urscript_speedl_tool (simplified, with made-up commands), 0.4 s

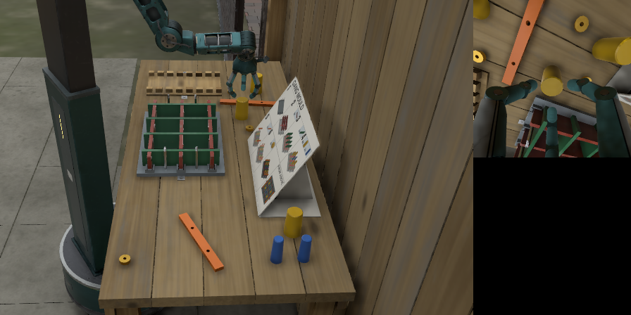R 68 942 1761, 0 100 0, -3 0 -100, 58, tips 0 -37 153, 32 19 153, -32 19 152. Base. Camera 1054, 3 58 82, 100 -5 0

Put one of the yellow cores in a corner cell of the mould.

speedl(in_tool([-0.003, 0.000, 0.041, 0.00, 0.02, 0.01]), a=5)
rq_move(155)
set_thumb([0.000, 0.000, 0.000])
set_index([0.000, 0.000, 0.000])
set_middle([0.000, 0.000, 0.000])
set_base([0.000, 0.000, 0.000])
